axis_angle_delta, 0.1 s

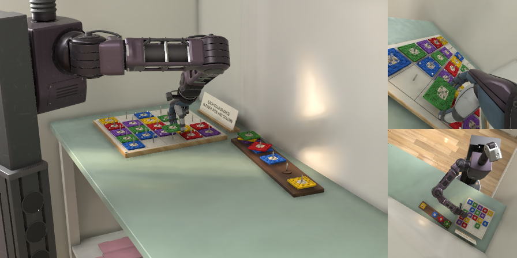R 479 -34 62, -1 0 -100, 35 94 0, 55, tips 13 5 104, 20 72 105, 5 73 105, -8 35 50, -18 34 45. Base. Camera -774 -1384 717, 66 67 -34, 71 -70 -1

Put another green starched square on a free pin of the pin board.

position: 0.0 0.1 -0.1; rotation: 0.45 -0.88 -0.14 0.3; gripper: 4.0; thumb: 0.1 0.7 0.0; index: 0.0 -0.4 0.0; middle: 0.0 -0.3 -0.1; ring: 0.0 0.0 0.0; little: 0.0 0.0 0.0
base: 0.0 0.0 0.0
